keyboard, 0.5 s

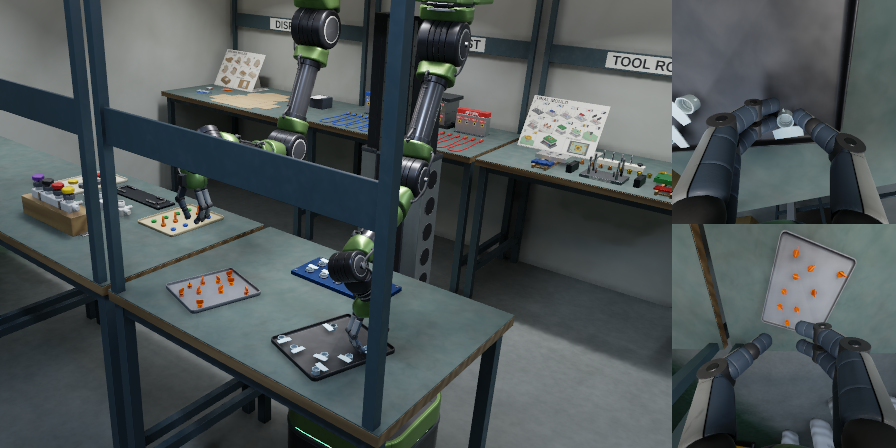R -375 678 1719, 0 100 0, 85 0 -52, 26, tips 0 -22 145, 12 21 147, -12 21 147. L 111 885 1409, -5 100 0, 93 4 37, 15, tips 0 18 146, 12 -13 146, -12 -14 147. Base. Camera 1727, 2 37 93, 100 -4 0

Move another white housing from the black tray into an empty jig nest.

L> a1 r20 w6 k1 q2 j1 x14 thumb 0 -2 0 index 0 2 -1 middle 0 2 -1
